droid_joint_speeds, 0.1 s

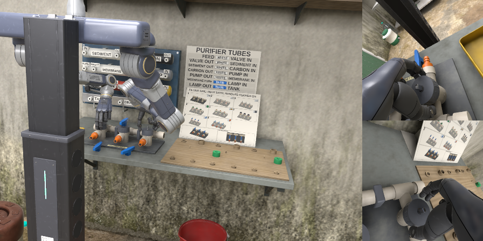R joints 23 39 -72 93 0 -107 91, 491 -129 101, 0 0 -100, 68 -73 0, 64, tips 15 7 125, 24 86 126, 6 86 126, -10 40 66, -21 39 60. L joints 12 67 -80 40 92 -107 -137, 489 121 85, 0 0 -100, 97 25 0, 64, tips 15 -7 124, 24 -86 126, 6 -86 126, -10 -40 66, -22 -39 59. Torso joints 641. Base. Camera -1054 -605 582, 95 19 -26, 21 -97 7

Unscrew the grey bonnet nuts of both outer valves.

[-0.22, 0.02, 0.14, -0.26, -0.03, -0.12, 0.30, 0.33, 0.000, 0.000, 0.000, 0.000, 0.000, 0.000, 0.000, 0.000, 0.000, 0.000, 0.000, 0.000, 0.000, 0.000, 0.000, 0.00, 0.00, 0.00, 0.00, 0.00, 0.00, 0.00, 0.33, 0.000, 0.000, 0.000, 0.000, 0.000, 0.000, 0.000, 0.000, 0.000, 0.000, 0.000, 0.000, 0.000, 0.000, 0.000, -0.003, 0.000, 0.000, 0.00]
